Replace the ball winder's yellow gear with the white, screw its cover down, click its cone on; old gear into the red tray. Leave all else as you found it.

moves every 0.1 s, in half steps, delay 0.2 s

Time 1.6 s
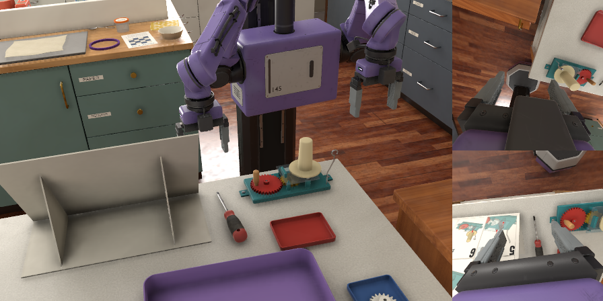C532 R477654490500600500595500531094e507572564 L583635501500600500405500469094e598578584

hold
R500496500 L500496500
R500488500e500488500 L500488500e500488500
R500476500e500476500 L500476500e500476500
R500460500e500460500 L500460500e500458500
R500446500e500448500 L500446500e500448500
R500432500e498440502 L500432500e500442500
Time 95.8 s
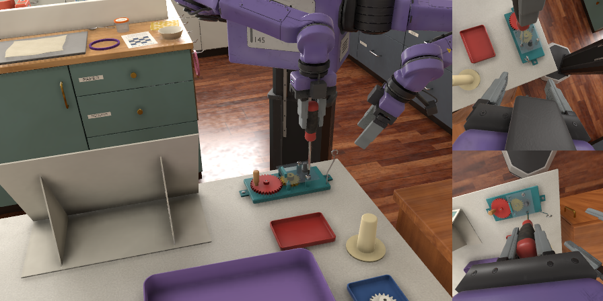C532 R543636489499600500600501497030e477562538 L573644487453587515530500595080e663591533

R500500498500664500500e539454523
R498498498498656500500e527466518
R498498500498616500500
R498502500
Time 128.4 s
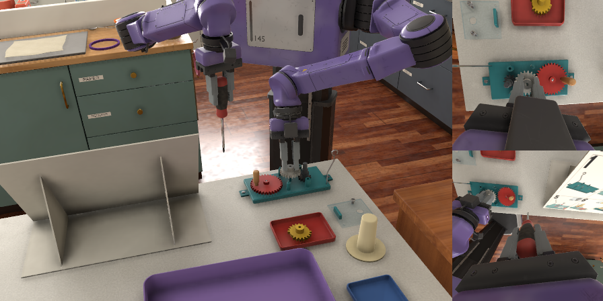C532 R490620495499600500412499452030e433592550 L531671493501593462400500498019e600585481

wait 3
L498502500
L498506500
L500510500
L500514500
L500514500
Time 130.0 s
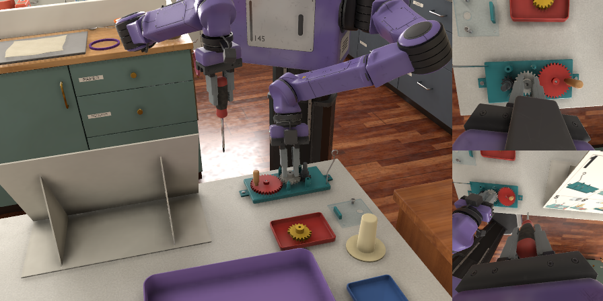C532 R490620495499600500412499452030e433592550 L531676493501593462400500498019e599589481

hold
hold
hold
L498502500502500500510
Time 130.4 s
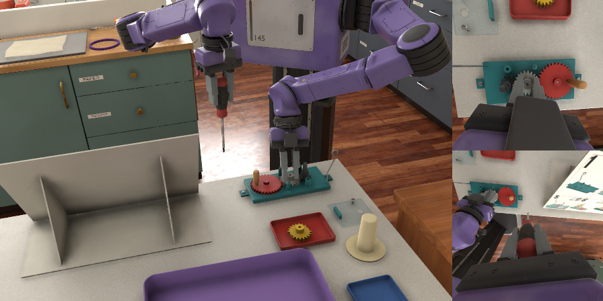C532 R490620495499600500412499452030e433592550 L531677493501592462400500498019e599589481

hold
hold
hold
L500496500
L500476500
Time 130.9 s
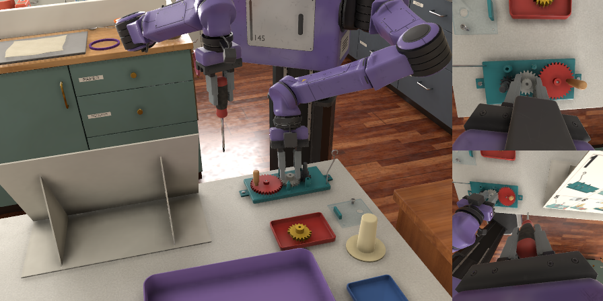C532 R490620495499600500412499452030e433592550 L531677493501593463400500498028e599590481

L502450498
L513422483504498500497e546454505
L528410466512494501500e579456513
L548426435522488503500
L568452414530484504500
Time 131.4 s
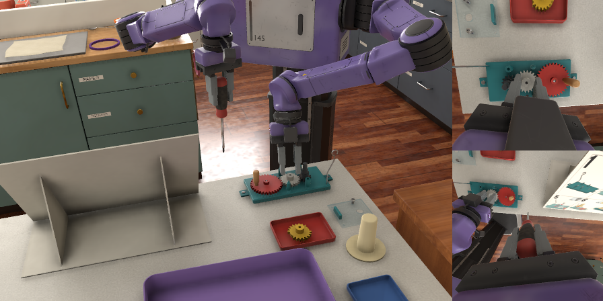C532 R490620495499600500412499452030e433592550 L532670492500593464400500498025e604584482

L579484397536480504500
L583504391538478505500
L581524393538478505500e576522533
L577534399534480504500e552526526
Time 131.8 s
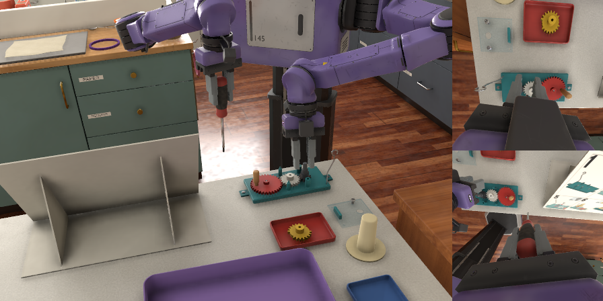C532 R490620495499600500412499452030e433592550 L542663480501598478401499490026e622583487

L566536418528484502500e533524516
L550532437520488501500
L531518462512492501500
L515510479506496500500
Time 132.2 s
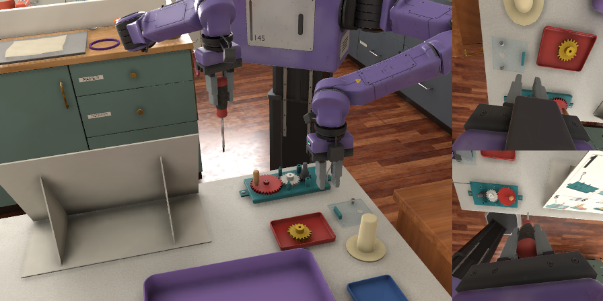C532 R490620495499600500412499452030e433592550 L553667465500600496402500480026e629586490

hold
hold
L500500500
hold
